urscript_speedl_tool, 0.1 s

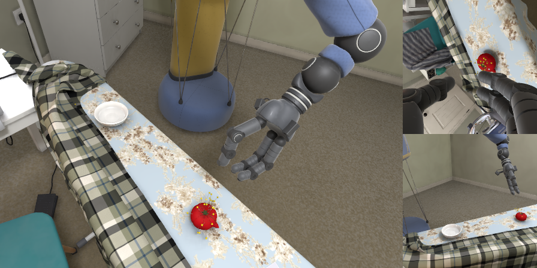R 156 459 325, -56 69 -47, 76 64 4, 38, tips 0 -37 177, 15 23 178, -15 23 178. Camera 625, 12 74 66, 99 -16 0

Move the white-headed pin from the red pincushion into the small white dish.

speedl(in_tool([-0.023, 0.016, 0.062, 0.31, -0.07, 0.05]), a=5)
rq_move(221)
set_thumb([0.000, 0.046, 0.000])
set_index([0.000, 0.033, 0.001])
set_middle([0.000, 0.033, 0.001])
